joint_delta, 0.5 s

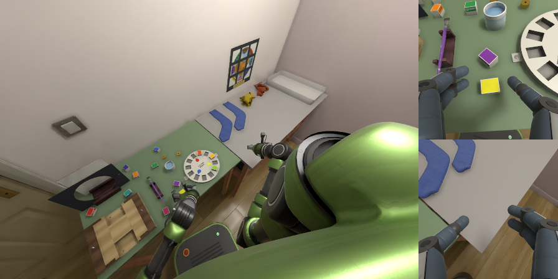R joints 54 -11 130 44 -94 61, 401 -499 942, 52 -48 -71, -51 -84 19, 60, tips 0 -39 145, 12 38 147, -12 38 147. L joints -54 -19 119 -16 -53 135, 391 -7 837, 68 22 -70, 12 -97 -19, 60, tips 0 39 145, 12 -38 146, -12 -38 147. Torso joints 612. Base. Camera 99 -33 1610, 55 -27 -79, -43 -90 0

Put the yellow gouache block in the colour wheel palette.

R500500500500500500499t500500500i500500500m500500500 L497501460489536517478t500490500i500509500m500509500 B500500500
